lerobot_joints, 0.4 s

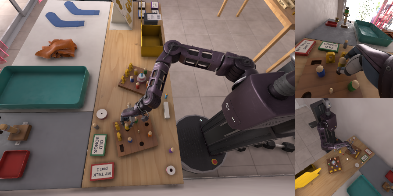R joints 88 34 -101 99 42 -57 116, 600 -39 83, 19 45 -87, 92 -38 0, 9, tips 13 23 105, 13 51 106, 6 38 53, -8 35 48, -18 35 43. Torso joints 551. Camera 554 181 775, -10 -46 -88, -99 14 4
{"j1.pos": 88.4, "j2.pos": 33.9, "j3.pos": -101.5, "j4.pos": 99.3, "j5.pos": 41.8, "j6.pos": -56.9, "j7.pos": 116.4, "grip.pos": 12, "thumb_x.pos": 13.1, "thumb_y.pos": 22.6, "thumb_z.pos": 104.5, "index_x.pos": 12.9, "index_y.pos": 51.4, "index_z.pos": 105.5, "middle_x.pos": 5.8, "middle_y.pos": 37.8, "middle_z.pos": 53.1, "ring_x.pos": -8.2, "ring_y.pos": 35.3, "ring_z.pos": 47.5, "little_x.pos": -18.3, "little_y.pos": 34.6, "little_z.pos": 42.6, "t1.pos": 550.8}

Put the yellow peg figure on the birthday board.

{"j1.pos": 86.3, "j2.pos": 33.6, "j3.pos": -101.6, "j4.pos": 98.5, "j5.pos": 39.3, "j6.pos": -56.2, "j7.pos": 117.3, "grip.pos": 0, "thumb_x.pos": 13.9, "thumb_y.pos": 37.1, "thumb_z.pos": 100.7, "index_x.pos": 15.2, "index_y.pos": 38.1, "index_z.pos": 100.8, "middle_x.pos": 5.7, "middle_y.pos": 37.3, "middle_z.pos": 53.6, "ring_x.pos": -8.3, "ring_y.pos": 35.4, "ring_z.pos": 47.5, "little_x.pos": -17.8, "little_y.pos": 34.2, "little_z.pos": 42.9, "t1.pos": 550.9}
